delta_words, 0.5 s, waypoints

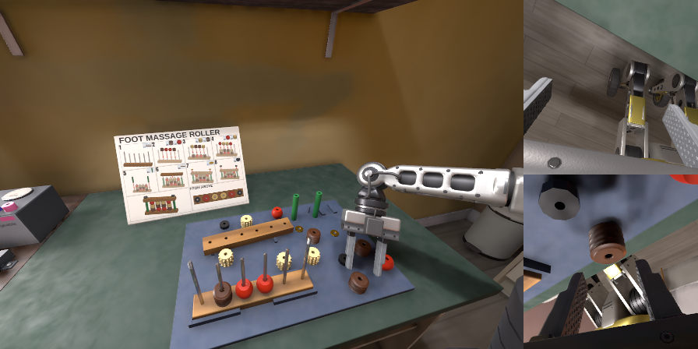R 232 402 268, -17 81 -56, 96 0 -29, 49. L -366 198 -6, 0 100 0, 88 0 48, 110. Base. Camera 1214, 0 51 86, 100 0 0

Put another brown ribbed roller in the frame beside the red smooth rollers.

R down 44 near 1 tipaway 0 L right 0 B500500500
